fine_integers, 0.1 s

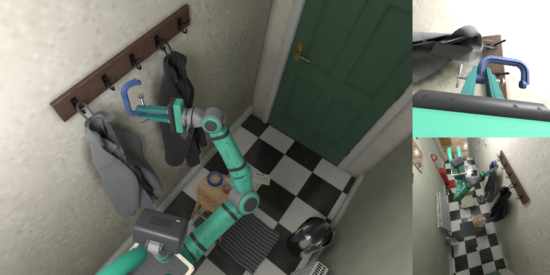R 408 371 1623, -47 88 -7, 19 17 97, 22. Camera 81 -221 2482, 39 33 -86, 63 -77 -1
40840,37065,162299,2414,-19781,-17369,2200

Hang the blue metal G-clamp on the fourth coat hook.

40738,37728,163378,2636,-19512,-17559,0
